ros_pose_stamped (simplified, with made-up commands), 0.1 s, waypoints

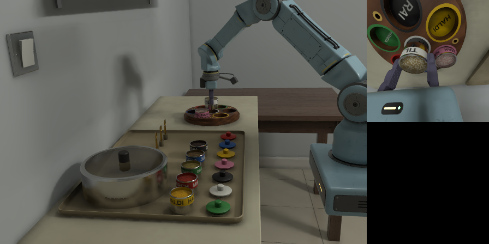R 532 -340 77, 0 1 -100, -11 99 0, 53. Base. Camera 369 1107 457, 18 -94 -30, -98 -18 -5
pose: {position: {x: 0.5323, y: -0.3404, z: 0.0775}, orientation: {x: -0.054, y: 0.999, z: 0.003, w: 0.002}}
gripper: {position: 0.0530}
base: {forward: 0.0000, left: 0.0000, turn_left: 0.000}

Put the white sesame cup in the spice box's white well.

pose: {position: {x: 0.5323, y: -0.3402, z: 0.0520}, orientation: {x: -0.055, y: 0.998, z: 0.003, w: 0.004}}
gripper: {position: 0.0434}
base: {forward: 0.0000, left: -0.0006, turn_left: 0.000}
